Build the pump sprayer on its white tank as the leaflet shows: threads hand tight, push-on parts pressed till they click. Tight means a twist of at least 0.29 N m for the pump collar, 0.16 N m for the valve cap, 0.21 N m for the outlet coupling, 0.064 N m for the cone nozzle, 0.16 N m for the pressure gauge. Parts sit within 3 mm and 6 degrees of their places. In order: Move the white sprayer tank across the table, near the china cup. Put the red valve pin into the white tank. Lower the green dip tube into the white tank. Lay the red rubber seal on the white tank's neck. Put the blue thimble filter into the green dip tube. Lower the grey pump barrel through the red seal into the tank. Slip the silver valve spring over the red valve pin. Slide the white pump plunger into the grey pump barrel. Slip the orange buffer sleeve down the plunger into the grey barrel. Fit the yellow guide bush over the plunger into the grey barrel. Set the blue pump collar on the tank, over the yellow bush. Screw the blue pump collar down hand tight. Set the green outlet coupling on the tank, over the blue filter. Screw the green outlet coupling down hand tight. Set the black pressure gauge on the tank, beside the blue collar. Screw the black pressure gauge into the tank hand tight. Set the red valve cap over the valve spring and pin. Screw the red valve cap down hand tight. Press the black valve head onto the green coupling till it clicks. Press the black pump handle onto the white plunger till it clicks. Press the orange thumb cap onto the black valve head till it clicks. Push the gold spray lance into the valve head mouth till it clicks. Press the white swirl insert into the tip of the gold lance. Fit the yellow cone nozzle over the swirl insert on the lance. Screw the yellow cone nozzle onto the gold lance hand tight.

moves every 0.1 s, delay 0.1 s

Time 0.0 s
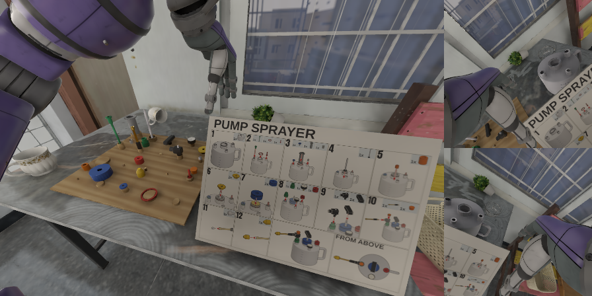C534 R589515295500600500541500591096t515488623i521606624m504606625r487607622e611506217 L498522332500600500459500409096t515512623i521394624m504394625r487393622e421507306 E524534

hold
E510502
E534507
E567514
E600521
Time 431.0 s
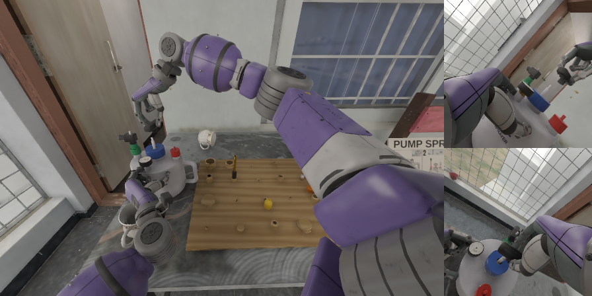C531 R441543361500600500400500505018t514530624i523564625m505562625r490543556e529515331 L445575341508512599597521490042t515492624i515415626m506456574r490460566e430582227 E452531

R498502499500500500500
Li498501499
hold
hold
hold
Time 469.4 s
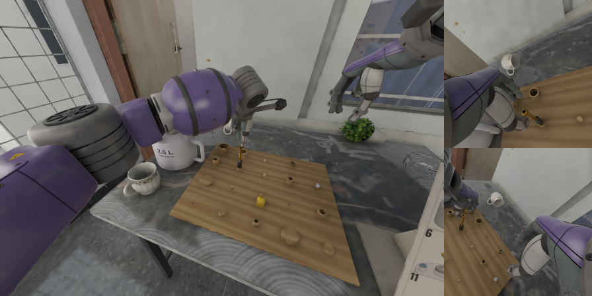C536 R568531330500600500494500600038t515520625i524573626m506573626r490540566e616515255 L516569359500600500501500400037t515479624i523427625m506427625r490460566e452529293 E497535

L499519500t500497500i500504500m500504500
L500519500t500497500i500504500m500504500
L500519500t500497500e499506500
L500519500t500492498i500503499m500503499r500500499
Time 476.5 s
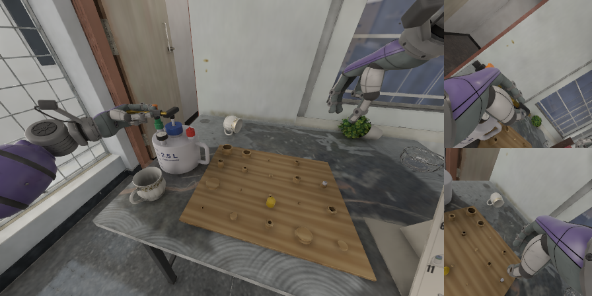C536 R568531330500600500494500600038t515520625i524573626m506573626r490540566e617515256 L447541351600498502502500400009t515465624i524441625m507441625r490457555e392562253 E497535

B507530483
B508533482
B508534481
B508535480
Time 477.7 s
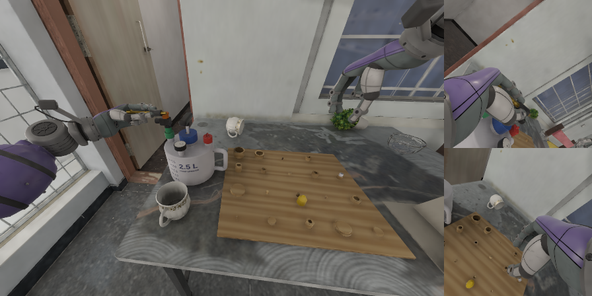C536 R568531330500600500494500600038t515520625i524573626m506573626r490540566e615515255 L447541351600498502502500400009t515465624i524441625m507441625r490457555e391562254 E497535

B508538478
B508536480
B508535480
B508534481
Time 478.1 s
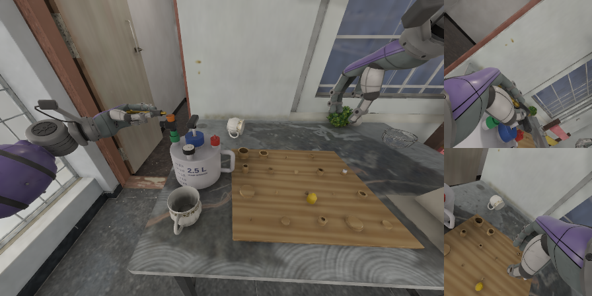C535 R568530330500600500494500600038t515520625i524573626m506573626r490540566e617515256 L447541351600498502502500400009t515465624i524441625m507441625r490457555e393562254 E497535

B508534481
B508532482
B507530484
B506528485
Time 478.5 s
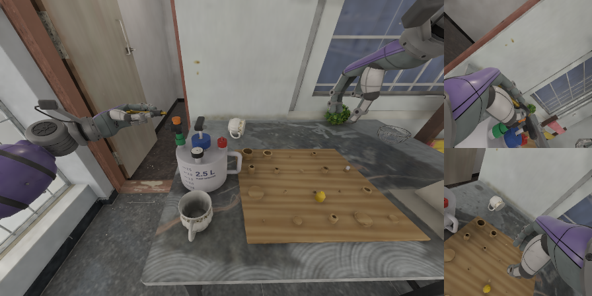C536 R568530330500600500494500600038t515520625i524573626m506573626r490540566e617515256 L447541351600498502502500400009t515465624i524441625m507441625r490457555e393562254 E497535

B505526486
B505523487
L501500500 B505521488
B504518489
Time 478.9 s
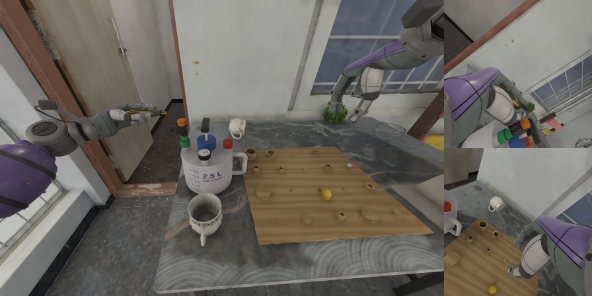C536 R568531330500600500494500600038t515520625i524573626m506573626r490540566e617515256 L447541351600498502502500400009t515465624i524441625m507441625r490457555e392562254 E497535

B504515491
B503513493
B502510495
B501507496
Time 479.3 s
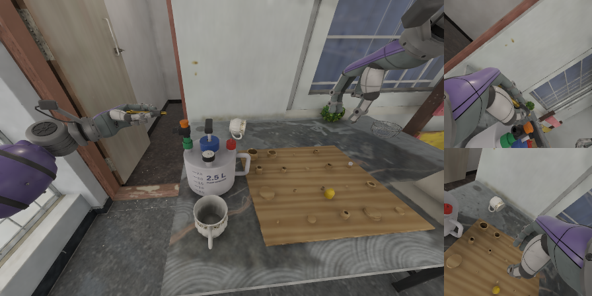C536 R568531330500600500494500600038t515520625i524573626m506573626r490540566e616515255 L447541351600498502502500400009t515465624i524441625m507441625r490457555e391562254 E497535

B501504498
hold
hold
hold
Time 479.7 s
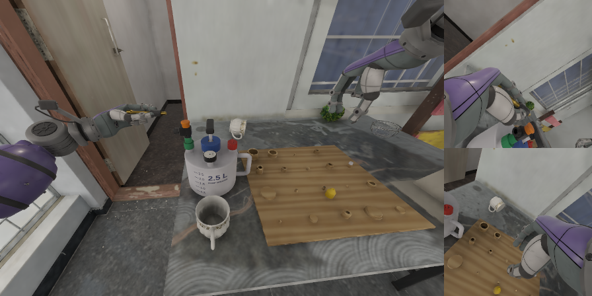C536 R568531330500600500494500600038t515520625i524573626m506573626r490540566e616515255 L447541351600498502502500400009t515465624i524441625m507441625r490457555e391562254 E497535

hold
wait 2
E512498
E539495
E570491
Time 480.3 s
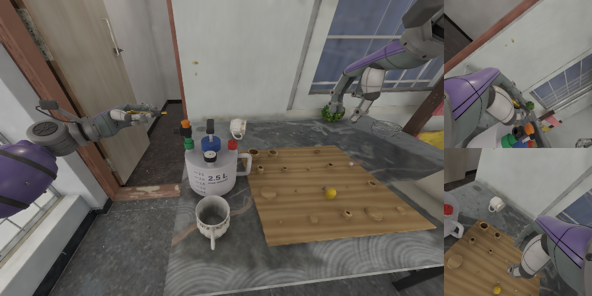C535 R569531329500600500495500600038t515520625i524573626m506573626r490540566e616515254 L448541352600498501501500400009t515465624i524441625m507441625r490457555e391562255 E497535

E591488
E593488
E573491
hold
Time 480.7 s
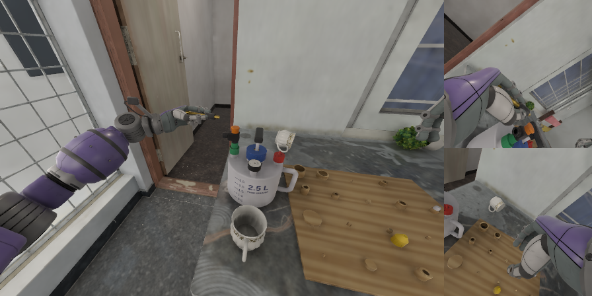C533 R599532299500600500529500596038t515520625i524573626m506573626r490540566e619516213 L493542361595498468468500405009t515465624i524441625m507441625r490457555e407563289 E517533

hold
hold
hold
hold
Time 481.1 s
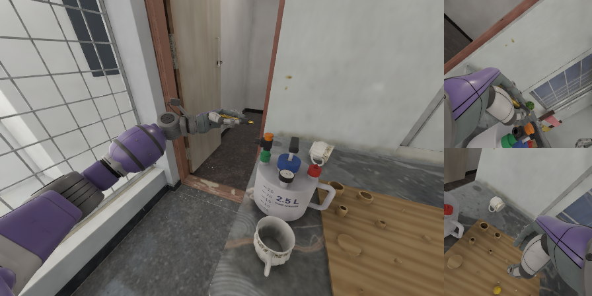C532 R609532284500600500542500591038t515520625i524573626m506573626r490540566e616516196 L513542360589498454454500411009t515465624i524441625m507441625r490457555e417563301 E525532

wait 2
R495501504t500496500i500504500m500504500 L499500501500498500500
R490501508t500494500i500506500m500506500 L498501502501496500500
R484502513 L496502504502493499500
R479502518 L494502506502490499500
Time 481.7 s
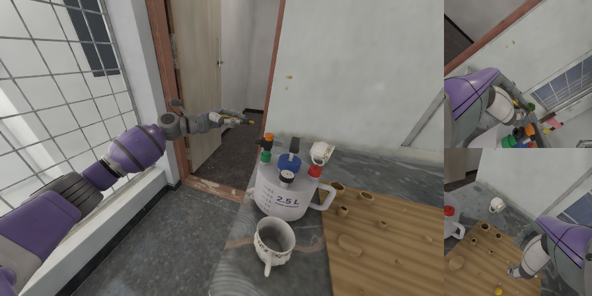C532 R607532285500600500542500591044t515517625i524577626m506577626r490540566e616516198 L513542361590498457457500410009t515465624i524441625m507441625r490457555e417563301 E525532

R472503524 L493502507503487499500
R465504529 L492504509504484499500
R461505532e491488536 L491505510504483499500
R461505533e488486537 L492505509505483499500
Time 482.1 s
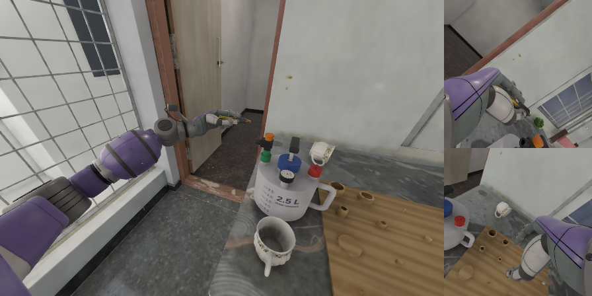C532 R595534295500600500542500591049t515515625i524579626m506579626r490540566e614513209 L510544365597499475475505403009t515465624i524441625m507441625r490457555e411564297 E525532

R462504532 L492505508506483499500
R462505532 L492505508506484500500
R461506532 L492507507508485500500
R463505531 L493508505510487500500t502482494m499510496
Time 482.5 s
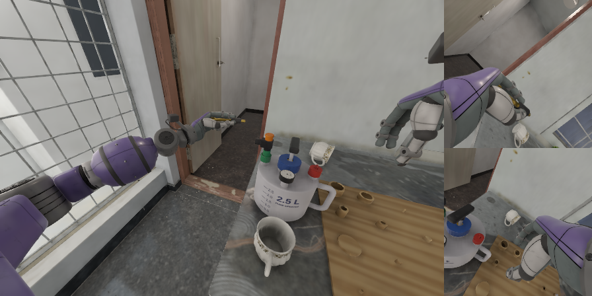C532 R576536312500600499542501591050t515515625i524579626m506579626r490540566e605508231 L506546370600499503503515401009t515465624i524441625m507441625r490457555e404557295 E525532

R466504528e479493531 L496509501510493500500t502481493m499510495
R472503523 L497509500509499501500t502482494e504520494
R475502521 L498509498509502501500t502480492m499510495e502506499
R471503524 L501508495509507500500t502482494
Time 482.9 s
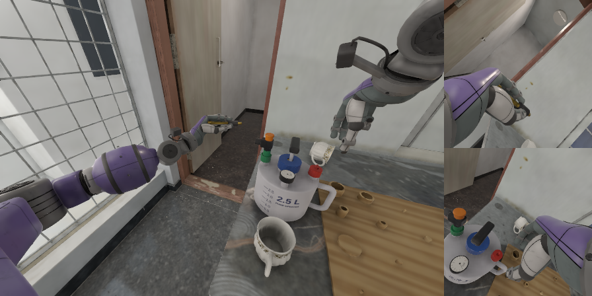C532 R563538322500600499542501591050t515515625i524579626m506579626r490540566e598506241 L504550371599499511511528405010t516465624i524441625m507442625r490457555e405561293 E525532

R468504527 L504507491508512500500t502480492i498510496
R465505530 L505507489507516500500t502477491i498511496m499512495
R463505531 L506505489506517500500t503474489i498513495m499513494
R464504530e463499526 L507505489505518500500t502477491i498511496m499511495
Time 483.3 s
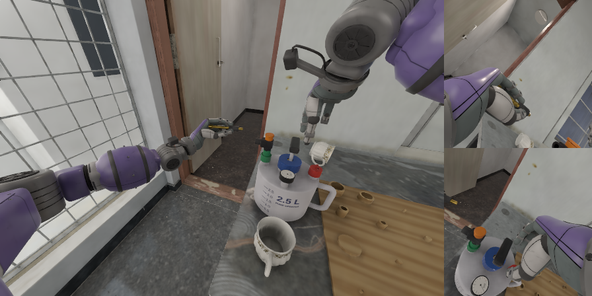C532 R547540336500600499542501591050t515515625i524579626m506579626r490540566e582506258 L506553366600498492493542409009t516465624i524441625m506442626r490457555e406554298 E525532

R469504526e466498520 L507505489505517499500t502476490i498512495m500512494
R475503520 L507504489504516499500t501482493i498509497m500509496
R483502514 L506504491503514499500
R491501508 L505502493503512499500
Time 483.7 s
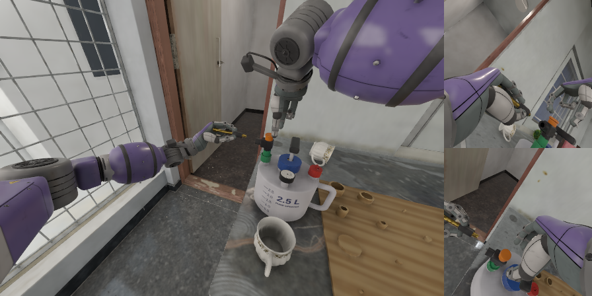C532 R535541345500600499542501591050t515515625i524579626m506579626r490540566e571505264 L508555361595498470474547416009t516465624i524441625m507442626r490457555e411552302 E525532

L503501495502508500500
R500500500 L502501497501504500500
hold
L500500500
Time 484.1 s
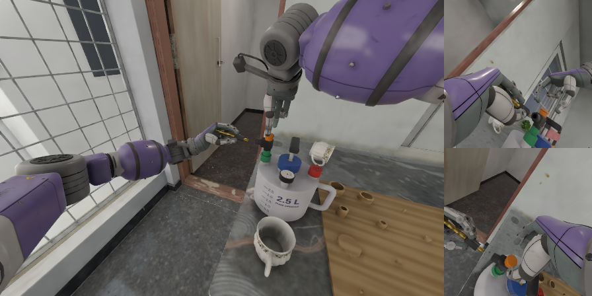C532 R533542347500600500542500591050t515515625i524579626m506579626r490540566e568506265 L509556358591498458464550421009t516465624i524441625m506442626r490457555e415552305 E525532

hold
Rt500503500i500498500m500498500
R499504499t500507500i500495500m500494500 L501500499
R499510498500499500500i500494500 L502500497499498500500
R500515498t500503499i500498499m500498499 L502499496499496499500
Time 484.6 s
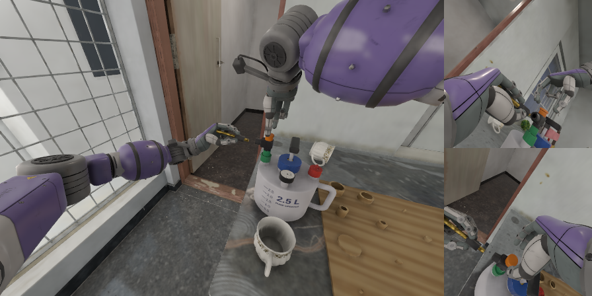C532 R533543347500600500542500591042t515519625i524576626m506575626r490540566e568506265 L510556358591498458465550421009t516465624i524441625m506442626r490457555e415552305 E525532

R500516499t501508499i500495499m500496499r500500499 L502499497500496498500
R500516500t500501500i500498500m500499500r500500501 L503500496500496499500
R500514500t500499500m500499500 L503500497499496499500
R500511500r500500501 L503500496499497498500
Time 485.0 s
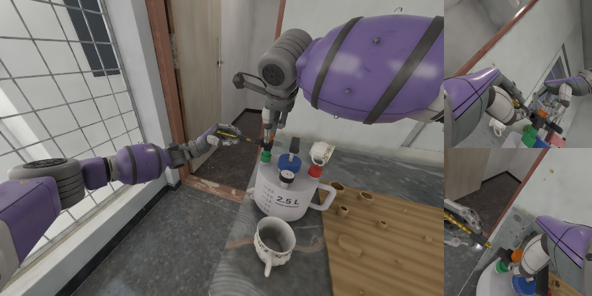C532 R533550347500600500542500591034t515523624i524572625m506572625r490540566e571510266 L511556356593496465471549418009t516465624i524441625m506442626r490457555e412554302 E525532

R500510500 L503499496499497498500
R500506500 L503500497499496499500
L503500497500496499500
L502500497
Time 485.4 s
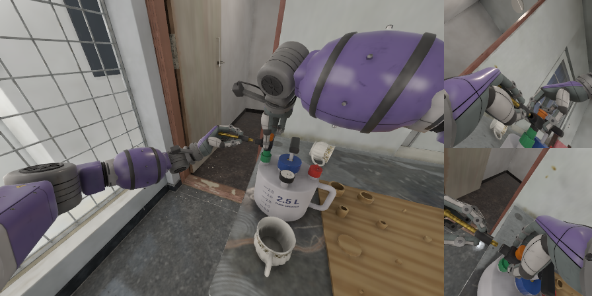C532 R533553347500600500542500591036t515521624i524572625m506572625r490540566e571512266 L512555355595494469476549416009t516465624i524441625m506442626r490457555e411555301 E525532

R500500500
hold
hold
L502501500499500499500
L504501500
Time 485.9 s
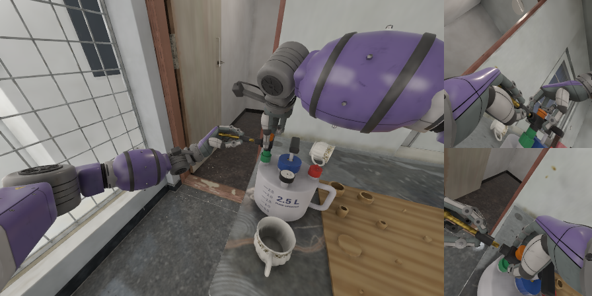C532 R533553347500600500542500591036t515521624i524572625m506572625r490540566e571512266 L513555355595493470477549416009t516465624i524441625m506442626r490457555e411556301 E525532

L505501499
L505500498
L505500497
L505500497
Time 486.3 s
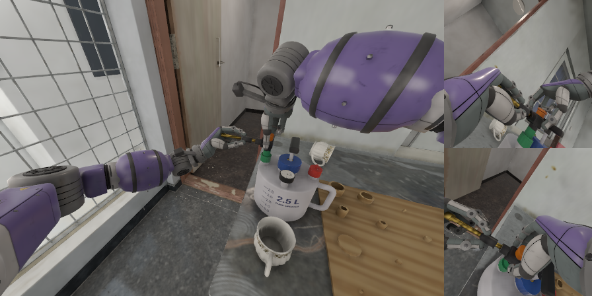C532 R533553347500600500542500591036t515521624i524572625m506572625r490540566e571512266 L515556354595492470478549416009t516465624i524441625m506442626r490457555e412557301 E525532

hold
L501500500
Lt500482494
hold
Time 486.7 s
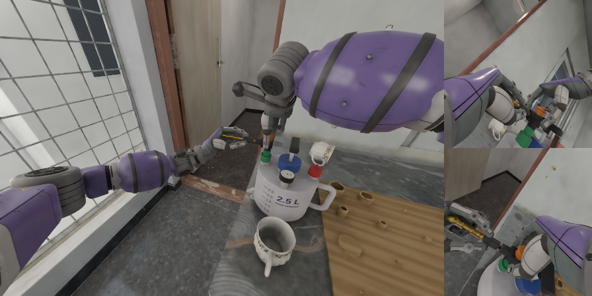C532 R533553347500600500542500591036t515521624i524572625m506572625r490540566e571512266 L516556354595492470478549416009t516465624i524441625m506442626r490457555e412558301 E525532

Rt500502500i500497500m500498500
Rt500508500i500491500m500492500
R500500499500501500500t500511500i500489500m500489500
R500500499500502500500t500509500i500494500m500493500
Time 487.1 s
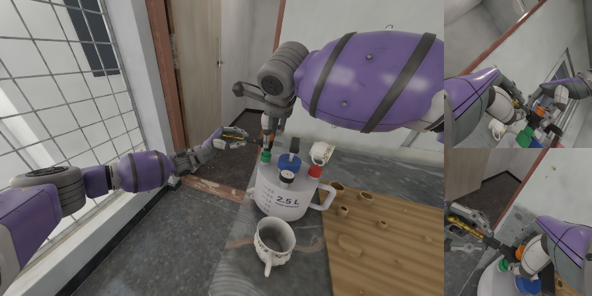C532 R533553347500600500542500591026t515526624i524566626m506568625r490540566e571512266 L516556354595492470478549416009t515465624i524441625m506442626r490457555e412558301 E525532

Rt500500501i500499499m500498500
Rt501511496i498492497m500494497r500500499
R500500500500499500500t503524490i498485495m499488494r500500497
Rt504534484i497481493m499483492
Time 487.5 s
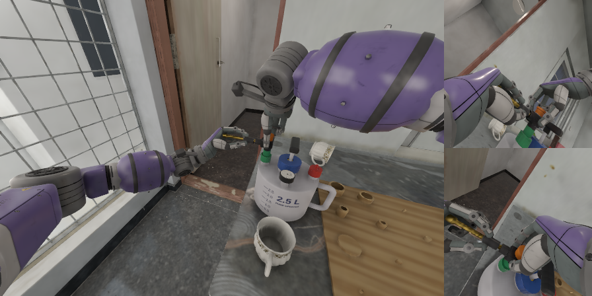C532 R533553346500600500543500590019t515530624i524563625m506564625r490540565e571512266 L516556354595492470478549416009t515465624i524441625m506442626r490457555e412558301 E525532

Rt504533486m499484493r500500497
Rt504533486i497481493m499484493r500500497
Rr500500497
Rr500500497
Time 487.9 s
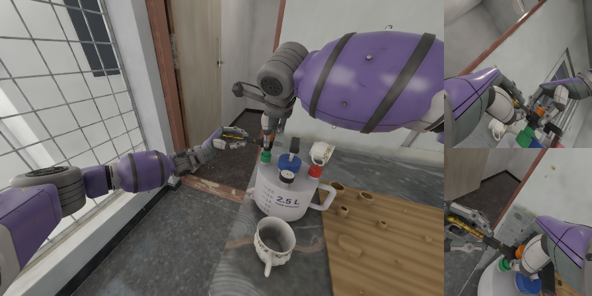C532 R533553346500600500542500591018t515530624i524563625m505563625r490540561e571512266 L516556354595492470478549416009t515465624i524441625m506442626r490457555e412558301 E525532

hold
Rt504531487i497482494m500485494r500501497
hold
Rt503530488i497483494m500486494r500501498
R499499499t503529488i497484494m500487494r500501498
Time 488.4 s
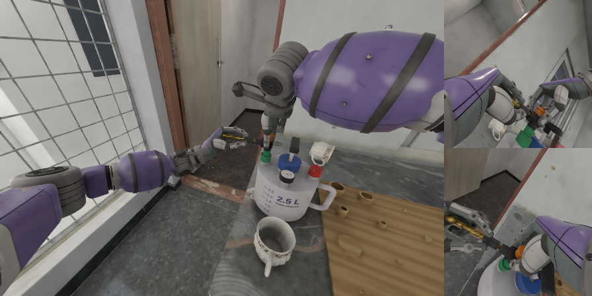C532 R533553346500600500542500591018t515530624i524563626m506563625r490541558e571512266 L516556354595492470478549416009t515465624i524441625m506442626r490457555e412558301 E525532

Rt503527489i497485494r500501499
Rt503526490i497485495m500488495r500501499
Rt503525491i498486495
Ri498486495r500501500
R499499500 L502500499
R497499501t502524491m499489495 L504499498t501480492m500510495
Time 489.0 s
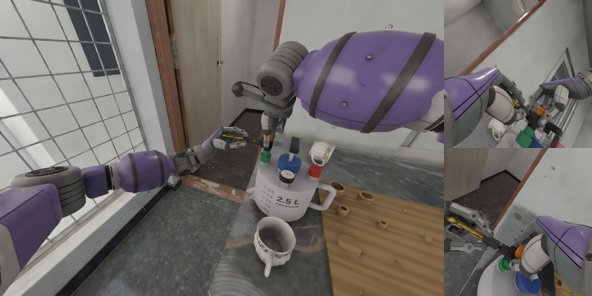C532 R533553346500600500543500590018t515530624i524563626m507563625r490543556e571512266 L516556353595492470477549416009t515465624i524441625m506442626r490457555e412558301 E525532

R495499502 L506499497t500482493m500509495
R494499502 L507500497t501481492m499510495
R493499502500500501500t503525491 L509500496t501478491i498511495m499511494
R491500502t505526490m499488494 L511499494t501475490i498512495m499512494
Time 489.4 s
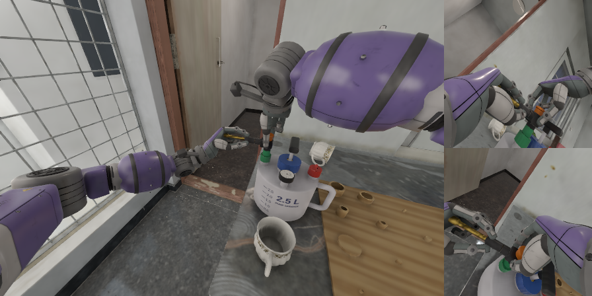C532 R532553347501600500543500590018t513530624i524563625m507563625r490543556e570512266 L517556353595492471478549416009t515465624i524441625m506442625r490457555e413558301 E525532

R491499502 L511499494t502474489i498513495m499513494
R491499502 Lt503474489i497512496
Rt507526490i498485495 L509500495
Rt508527490
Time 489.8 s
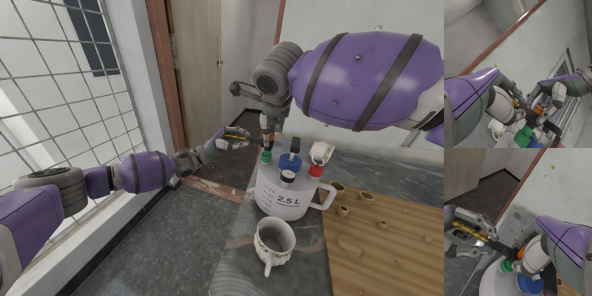C532 R532553347501600499544500590018t510530623i524563625m506564625r490543556e569512267 L518556353595492471478549415008t515465624i524441625m505443625r490457555e413558301 E525532

hold
R492499500 L508500495
R494499499e499496499 L505500496
R497499498 L502500498
R500499497 L500500500
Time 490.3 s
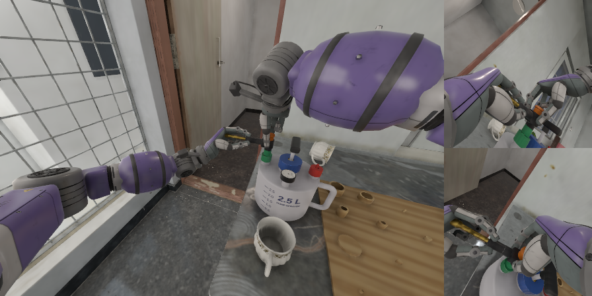C532 R532553347501600500544500590018t509530623i524563626m506564625r490543556e569511267 L518555353595492471478549416008t515465624i523440625m505443625r490457555e413558301 E525532

R502499497t507526491m499487495 L498500501
R503499497 L497500502
R504499498t505525491m499488495 L496500502
R504499498 L496500502
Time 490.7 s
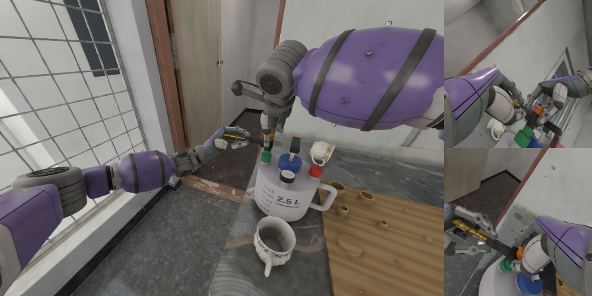C532 R532553346500600500543500590018t512530624i524563626m506564625r490543556e571511266 L517555353595492470477549416008t516465624i523441625m505443625r490457555e413558301 E525532

Rt503524491i497485495
Rt502523491i497486495m499489495 L496500503
Rt502523492
Rt501518494i498488496m499491496 Lt502479492i499510496m500510495
R503499500t500507498i499495499m500496499 L497500502t501492497i500504498m500504498
R502499500t500499500i500501500m501500500 L499500501500499499500t500501500i500499500m500499500
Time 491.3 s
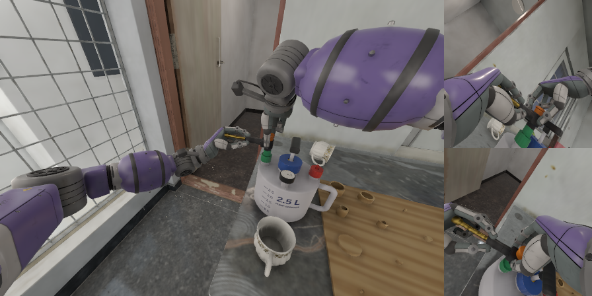C532 R532553346499600500542500591019t513530624i524564626m506564625r490543556e571511266 L517555353595492470477549416008t516465624i523441625m505443625r490457555e413558301 E525532

Rt500499500m500501500 Li499499500m500498500
Rt500499500i500502500m500502500 L500500500500500500500t500501500i499498500m500498500
R500500500t500499500i500502500m500503500 L500500500t500501500i499498500m500497500
Rt500496500i500506500m500505500r500500501 Lt500504500i500495500m500494500r500500501
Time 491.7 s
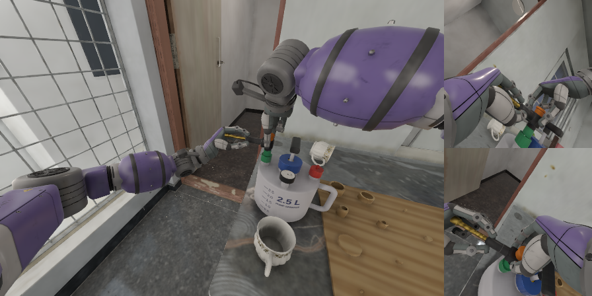C532 R533552346500600500543500590023t513527624i524565626m507565625r490543556e571511266 L517555353595492470478549416013t516468624i523439625m505441625r490457555e413558301 E525532

Rt501493500i500507500m500506500r500498505 Lt499508500i500492500m501490500r500501505
Rt502495500r500499505 Lt499506500i501495500m501492500
Ri499502499r500499505 Lm501496500r500501505
Rr500499505 Lm501499500r500501505
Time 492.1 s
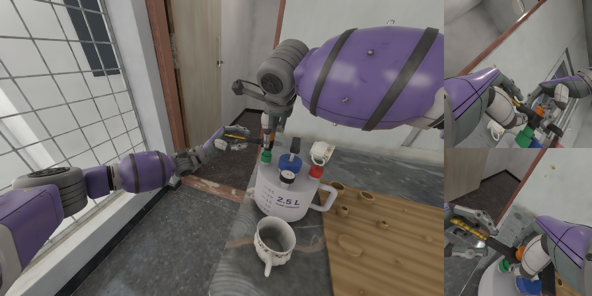C532 R532552346500600500543500590035t514522624i524572626m507572625r490542560e571511266 L517555353595492470478549416027t515474624i523432625m505432625r490458559e413558301 E525532

Lr500501505
R500501500r500499503 Lr500501504
hold
hold
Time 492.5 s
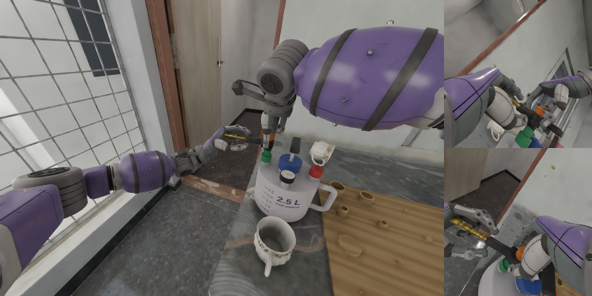C532 R532553346500600500543500590036t514521624i523572625m507572625r490541565e571511266 L517555353595492470478549416029t515475624i524432625m506431625r490459565e413558301 E525532

hold
R500493500 L495500502
R501486500 L488500506
R501480499 L480501510
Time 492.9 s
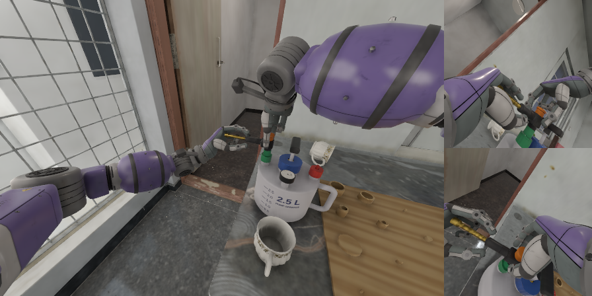C532 R533550346500600500543500590036t514521624i523572625m507572625r490540566e570510266 L515555354595492470478549416029t515475624i524432625m506431625r490460566e412557301 E525532

R502476498 L474501513
R507478494 L467501516
R514484489 L464501518e493489499
R524490481e526493483 L470498517500500502500
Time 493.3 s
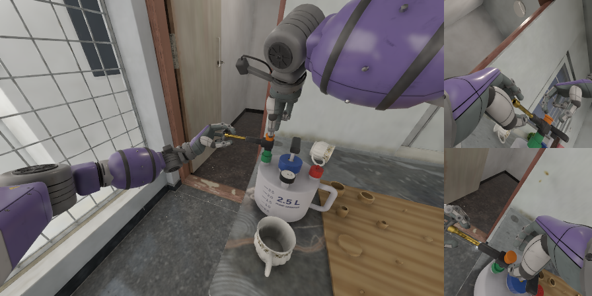C532 R535542344500600500543500590036t514521624i523572625m507572625r490540566e571506264 L503556360595492470478549416029t515475624i524432625m506431625r490460566e410555300 E525532

R533494474e535494476 L482493513501500504500
R539495469 L492487511502500507500
R540495467 L499483510503500509500
R541495467 L503487511504499512500
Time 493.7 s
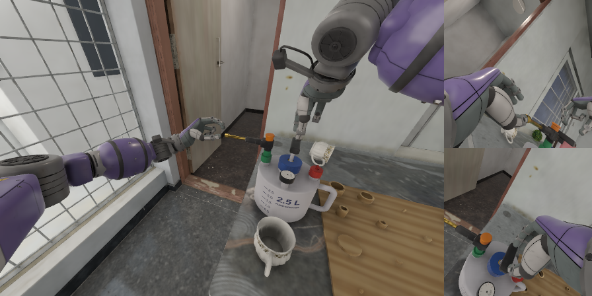C532 R550539332500600500543500590036t514521624i523572625m507572625r490540566e585505254 L496552366595500470474549417029t515475624i524432625m506431625r490460566e408550301 E525532

R541496467e533502464 L504494512504499514500
R541496467e531503461 L504500514504499516500
R541495466e528505460 L504505514505500517500
R541495467e524505460 L503508513505500517500
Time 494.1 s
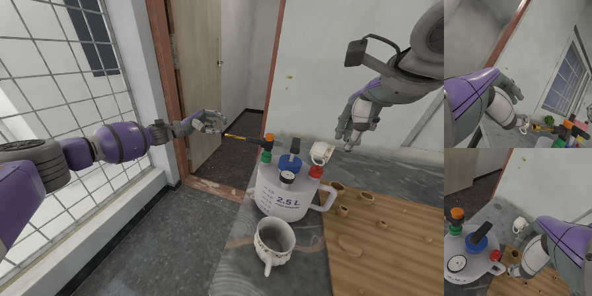C532 R570537316500600500543500590036t514521624i523572625m507572625r490540566e604507234 L498552372592526471462547420029t515475624i524432625m506431625r490460566e410541304 E525532

R541495467 L502509513505499518500
R541495466 L502509513506499518500
R541496467 L501509512506499518500
R541496467 L500509512505499518500
